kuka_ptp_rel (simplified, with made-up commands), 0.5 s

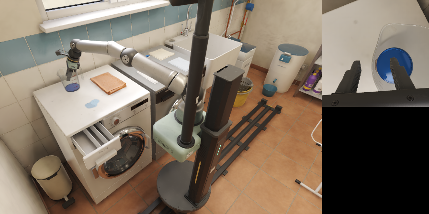R joints -18 68 13 28 8 63 -53, 768 352 978, 21 42 -88, 94 -34 6, 47. Torso joints 514. Base. Camera -434 679 1652, 55 -53 -64, -69 -72 1

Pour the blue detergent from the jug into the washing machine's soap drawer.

PTP_REL {A1 -0.27, A2 0.74, A3 -0.05, A4 -0.53, A5 -0.07, A6 -0.25, A7 0.07}
GRIP(6.8)
